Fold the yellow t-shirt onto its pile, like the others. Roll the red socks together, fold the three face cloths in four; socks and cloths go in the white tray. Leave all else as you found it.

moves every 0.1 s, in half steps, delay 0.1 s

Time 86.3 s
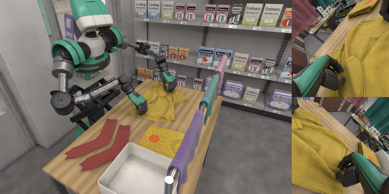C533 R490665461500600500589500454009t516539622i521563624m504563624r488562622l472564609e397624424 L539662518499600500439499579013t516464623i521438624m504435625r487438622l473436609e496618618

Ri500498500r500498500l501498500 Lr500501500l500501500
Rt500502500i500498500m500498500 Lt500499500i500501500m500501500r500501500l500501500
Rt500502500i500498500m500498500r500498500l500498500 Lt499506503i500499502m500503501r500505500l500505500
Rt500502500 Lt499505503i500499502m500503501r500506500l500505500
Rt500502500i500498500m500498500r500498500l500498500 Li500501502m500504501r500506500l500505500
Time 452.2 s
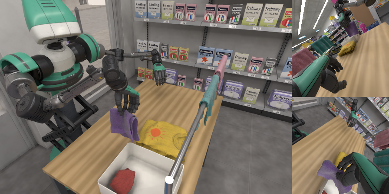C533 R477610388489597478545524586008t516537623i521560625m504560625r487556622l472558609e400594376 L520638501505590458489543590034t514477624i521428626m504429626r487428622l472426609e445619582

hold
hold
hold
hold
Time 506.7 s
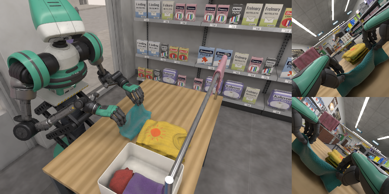C533 R468650418554584488582445483003t516539623i521556625m504558625r488552622l473555610e345657416 L487647455540583461440555558003t516461623i521443625m504442624r488447622l473445610e420657557

R479520510502498508500 L479522510507502507500e491496513
R478524512502498511500 L478522512507502507500
R479524510502498511500r500501500 L478522512507502507500
R479522510502498511500 L479522510509502508500
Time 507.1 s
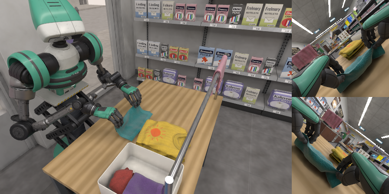C533 R463655421549587490585450483003t516539623i521556625m504558625r488551621l473555610e341656416 L483652457535587465438550561003t516461623i521443625m504442624r488447622l473445610e418657560

R479522510502498511500 L481524511509502508500
R481520511502500511500 L482520510507502507500
R482518510501500510500r500499500 L482518510507502507500
R486516507501498510500 L483516508506502506500
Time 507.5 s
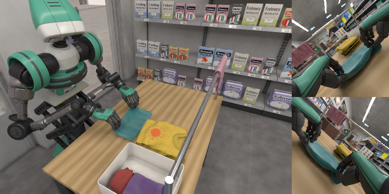C533 R459659423542590492589457483003t516539623i521556625m504557625r488552621l473555610e339656416 L479657459530590470437543564003t516461623i521443625m504442624r488447622l473445610e417656562

R487514506500498507500 L487514506506502506500
R492510505501498506500 L492510505
R495506504r500501500 L495504504503500502500
hold
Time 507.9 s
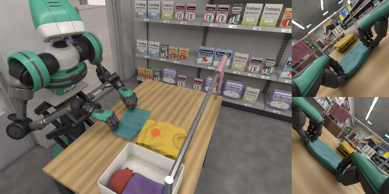C533 R456662424537592493591462484003t516539623i521556625m505557625r488551621l473555610e337655416 L476660461526593473436538567003t516461623i521443625m504442624r488447622l473445610e416655564

hold
L500500500
Rr500499500
hold
R498498499501500503500t500507498 Lt500492498i500504499m500502500
R497498501501500506500t500506499i499497499m500499500 L498498499502500504500t500493498i500503499
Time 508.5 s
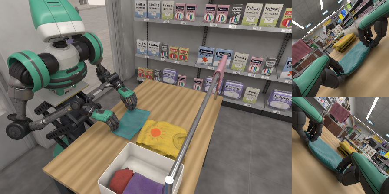C533 R456663424537593493591463484003t516539623i521556625m505557625r488551622l473555610e337655416 L475660461526593473436537567003t516461624i521443625m504442624r488447622l473445610e416655564

R497498501502500508500t500505499r500502500l499500500 L497500501507500507500t500494498m500501500r500499500
R497500501503502514500t500501500i500500499m500501500r500505500l499504500 L499500502511500512500t499499499i499500500m500499500r500496500l499497500
R497500501504500519500t500494500i500505500m500504500r500507500l499508500 L496500502515500514500t499506500i500495500m500495500r500492500l500495500
R496498502503500521500t499491501i500507500m500506500r500508500l499510500 L496498502516500515500t499509501i500493501m500494501r500490500l499491500
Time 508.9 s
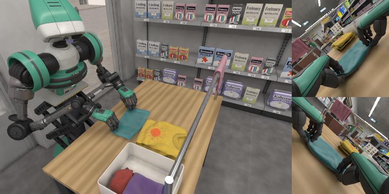C533 R455663424531595495593468483004t516539624i521557625m504558625r488553621l472556609e340656416 L475660462522595477434532568004t516462624i521443625m504442625r488446622l473444610e418656562

R494498501502500523500m499504500r500508500l500507500 L496498502516500515500l500492500
R496500500503500521500t500492500i500507500m500506500r500509500l501508500 L498498503515500514500t500508500i500493500m500494500r500492500l500490500
R497500498502500518500i500504500m500504500l501505500 L498500503513500513500t500504500i500496500m500496500r500496500l500494500
R497500501503500514500t500493500i500506500m500507500r500508500l500507500 L498500503508500510500t500506500i500493500m500493500r500493500l500493500
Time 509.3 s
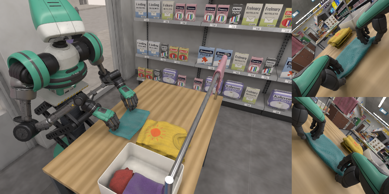C533 R454663425517599497597483483019t515530624i521564625m504564625r488563621l472566610e348657414 L474660462512599488432517571020t515471625i521436626m504436625r488435622l472434610e423657556

R497494501502500508500 L499494502506500506500
R500488500501498503500 L501488503502502501500i500497500
R503476499500496500500 L503478502499502497500m500499500r500499500
R504468498500494500500 L505470503498502496500
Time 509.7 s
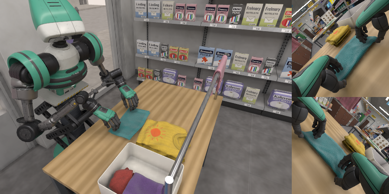C533 R453662425510599498598489483032t515523624i521570625m504571625r488571621l472573610e352657413 L474659463507599492431511572032t515476625i521429626m504429625r487429622l472427610e426657553

R504464498500494500500 L506466502495504497500
R505466496500492500500 L508466503495504497500
R507472500500490500500 L509472504496506495500
R509478501500488500500 L512476508496506495500
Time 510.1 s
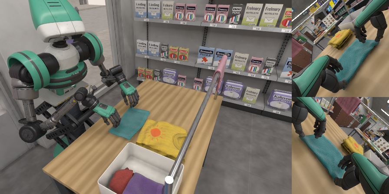C533 R454656424510599498599489488032t515523624i521570625m504571625r488571621l472573610e356656411 L475653463510599489433514573032t515477625i521429625m504429625r487428622l472427610e428657552

R511484505501484503500 L517482514495508497500
R516486508501482503500 L523484520495510497500
R521488516500478504500 L529486526495512497500
R525488521500476504500 L533488531495514497500
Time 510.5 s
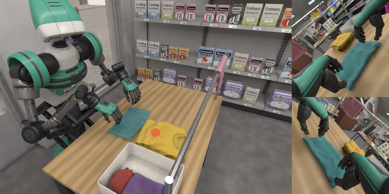C533 R456652425509600500600491498032t515523624i521570625m504571625r488571621l472573610e362655409 L478649466512598486438519576032t515477625i521429625m504429625r487428622l472427610e430655555

R527486525500472504500i500501500r500501500l500501500 L537488535493516496500
R529488528500472504500 L540488538493516496500
R530488531500470504500 L541488540495516497500
R530490531498470506500 L542490542495516497500
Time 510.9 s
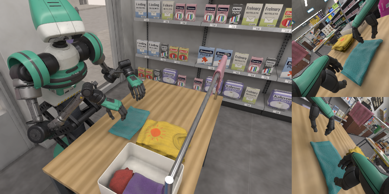C533 R462650430506600501598494517033t515523624i521571625m504571625r488572621l472573610e371653407 L485646472513597480447524581032t515477625i521429625m504429625r487428622l472427610e431653562

R532492532498470506500 L542490542495516497500
R532494532500470504500 L542490542495516497500
R529494533500472504500 L541490540495516497500
R527496532498474503500 L537492538494516498500
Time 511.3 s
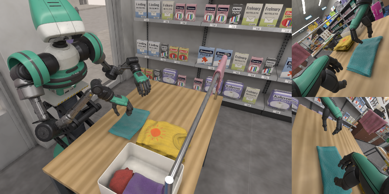C533 R468648437502600500593498537033t515523624i521571625m504571625r488572621l472574610e381650407 L494644480512596475457527586032t515477625i521429625m504429625r487428622l472427610e433649568

R527498532499474502500m500501500 L537490535494514498500
R527502532499474502500e534482498 L537490535495512497500
R527506536499474502500e534476488 L538490537495512497500
R527510539499474502500e534470484 L540492538494514498500
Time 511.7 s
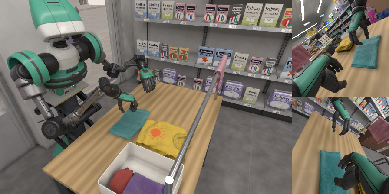C533 R473648443499600499584501554033t515523624i521571625m504571625r488572621l472574610e389646408 L502642488511595470466532589032t515477625i521429625m504429625r487428622l472427610e435647571

R529512540499474502500t500499500e535468487 L541492540494514498500
R531514541499474502500e537466491 L542492542494514498500
R531516544499474502500e538466493 L542492542494514498500
R530518543499474502500e538466496 L541490540494514498500
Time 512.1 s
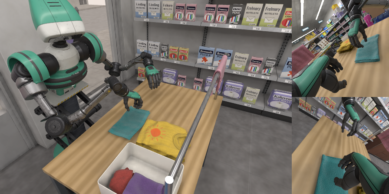C533 R479650451498600498573503569034t515522624i521571625m504572625r488572621l472574610e397640405 L510640496509593465476536590032t515477625i521429625m504429625r487428622l472427610e439644572

R529520540499474502500i500501500r500501500l500501500e534472506 L537492538494512498500
R526518538500476500500e532480516 L537492535496510500500
R522516536500480500500 L533494531496510500500
R519514529500484500500 L526496526497508498500
